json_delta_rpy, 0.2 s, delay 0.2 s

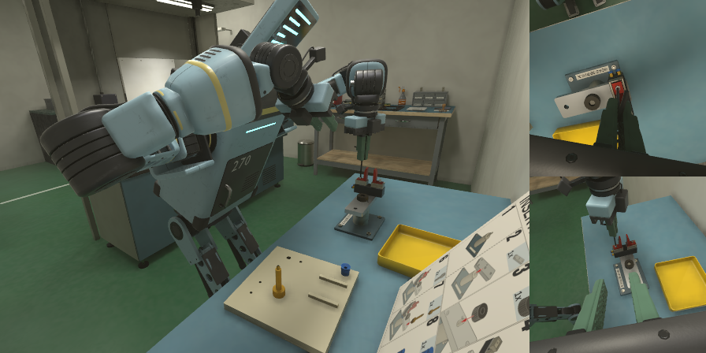R 409 -117 326, 17 78 -61, 99 -16 7, 28. L 449 105 200, 1 2 -100, 54 84 2, 4. Base. Camera 625 -714 434, -51 79 -34, 85 53 -4

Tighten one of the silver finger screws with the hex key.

{"left": {"position": {"x": 0.4, "y": -0.5, "z": 0.0}, "rotation": {"roll": 0.0, "pitch": 0.5, "yaw": -24.1}, "grip": 0.04}}
